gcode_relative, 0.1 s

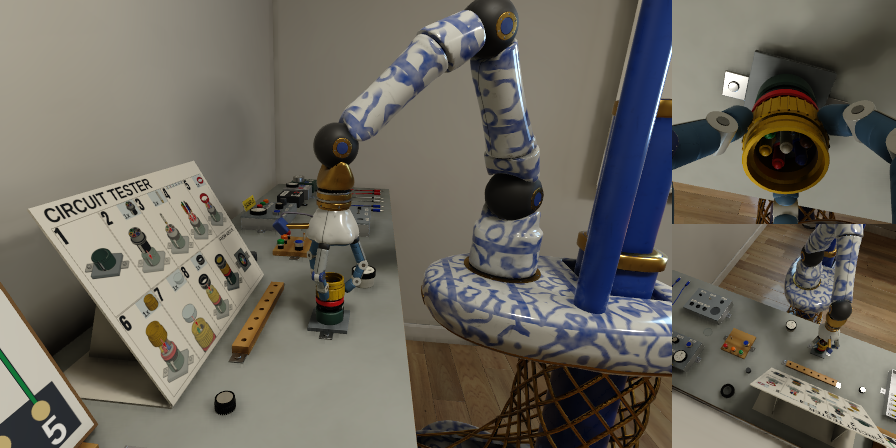R 408 223 75, 1 1 -100, -20 -98 -1, 45, tips 0 -30 146, 27 16 146, -25 16 145. Base. Camera 301 856 390, 15 -94 -29, -99 -17 3

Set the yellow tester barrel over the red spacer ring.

G91 G1 X0.0 Y0.0 Z0.0 A-0.1 B0.5 C-10.7 S29.7
M100 (thumb) 0.0 -5.9 3.1
M100 (index) 6.7 2.5 5.4
M100 (middle) -6.0 3.9 5.2
